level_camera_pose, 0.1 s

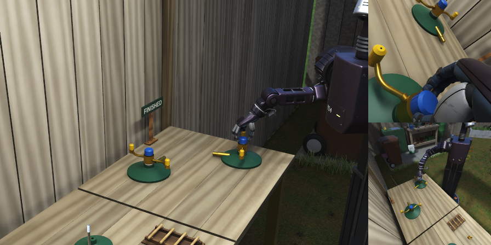R 266 753 1668, 0 100 0, -100 0 -9, 29, tips 14 21 103, 20 62 105, 5 63 104, -8 34 54, -18 33 49. Base. Camera 849, 1 38 92, 100 -3 0
R566688667500600500400500491029t500500500i500500500m500500500r500500500l500500500 B500500500

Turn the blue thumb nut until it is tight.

R566688667501600500416500446037t499494501i500502501m500502502r500500501
